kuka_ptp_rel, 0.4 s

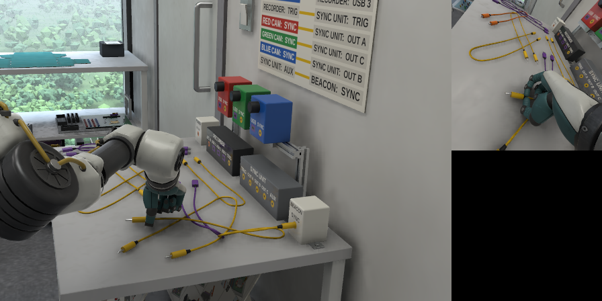R joints -16 45 111 55 -52 -6, 372 -346 1, -5 14 -99, 94 33 0, 0, tips 18 38 105, 22 53 107, 6 44 66, -10 40 59, -21 40 53. Torso joints 378. Base. Camera -469 -888 494, 87 39 -31, 42 -91 3

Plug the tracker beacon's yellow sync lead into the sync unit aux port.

PTP_REL {A1 -0.80, A2 2.06, A3 1.63, A4 0.40, A5 0.47, A6 2.09}
SET_thumb({thumb_x -0.5, thumb_y -1.9, thumb_z 1.6})
SET_index({index_x -0.7, index_y 2.0, index_z 1.7})
SET_middle({middle_x 0.0, middle_y 0.5, middle_z -1.9})
SET_ring({ring_x -0.4, ring_y 0.8, ring_z -1.1})
SET_little({little_x -0.2, little_y 0.6, little_z -1.4})
